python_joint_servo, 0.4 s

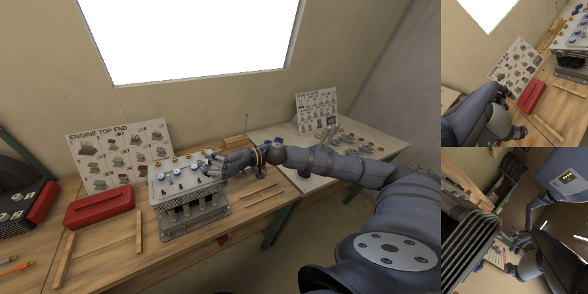R joints 44 74 -55 123 -12 34 -4, 454 -120 304, 74 68 0, -68 74 0, 24, tips 15 27 124, 24 66 125, 6 67 125, -10 40 64, -21 40 57. L joints 99 83 -74 110 98 -77 4, 469 371 351, -1 0 -100, -91 42 1, 43, tips 15 -7 125, 15 -87 126, 6 -43 74, -10 -40 66, -21 -39 60. Torso joints 683. Base. Head -23 39. Camera 128 -34 626, 72 -31 -63, -39 -92 0
right.servo_j([0.770, 1.293, -0.967, 2.154, -0.205, 0.589, -0.068])
right.gripper.move(0.024)
right.move_thumb(0.015, 0.027, 0.124)
right.move_index(0.024, 0.066, 0.125)
right.move_middle(0.006, 0.067, 0.125)
right.move_ring(-0.010, 0.040, 0.064)
right.move_little(-0.021, 0.040, 0.057)
left.servo_j([1.735, 1.450, -1.284, 1.922, 1.709, -1.346, 0.077])
left.gripper.move(0.043)
left.move_thumb(0.015, -0.007, 0.125)
left.move_index(0.015, -0.087, 0.126)
left.move_middle(0.006, -0.043, 0.074)
left.move_ring(-0.010, -0.040, 0.066)
left.move_little(-0.021, -0.039, 0.060)
torso.move(0.683)
base.move(0.000, 0.000, 0.000)
head.move(-0.404, 0.678)

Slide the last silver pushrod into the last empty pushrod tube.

right.servo_j([0.769, 1.297, -0.962, 2.149, -0.199, 0.588, -0.069])
right.gripper.move(0.027)
right.move_thumb(0.015, 0.025, 0.124)
right.move_index(0.024, 0.068, 0.125)
right.move_ring(-0.010, 0.040, 0.066)
right.move_little(-0.021, 0.040, 0.059)
left.gripper.move(0.042)
left.move_ring(-0.010, -0.039, 0.065)
head.move(-0.401, 0.679)
